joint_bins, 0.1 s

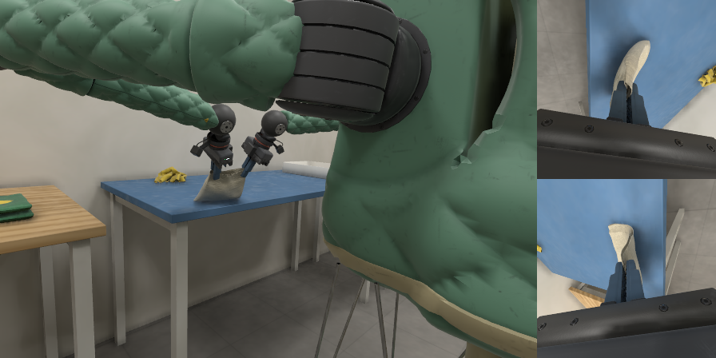R joints 93 51 -99 129 59 -66 -9, 691 -118 905, 48 21 -85, -87 -1 -50, 3. L joints 99 37 -105 125 -122 64 5, 689 2 906, 48 -25 -84, 87 1 50, 4. Torso joints 581. Base. Camera -148 554 1040, 72 -68 -14, -68 -73 4

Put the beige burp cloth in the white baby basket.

132 126 131 121 148 124 120 0 132 128 130 122 147 127 119 12 129 128 128 128
